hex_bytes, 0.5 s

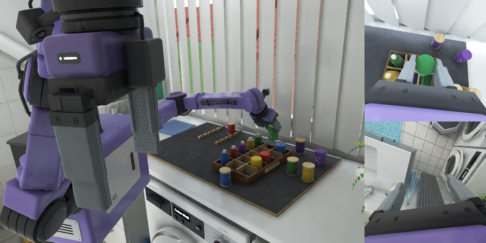R -66 128 255, 0 100 0, 32 0 95, 94. L 347 457 1161, 53 72 45, 65 0 -76, 41. Base. Camera 622, -2 33 94, 100 7 0

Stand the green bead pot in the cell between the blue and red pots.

80080080080080080000065489089F800800800AA1800800800
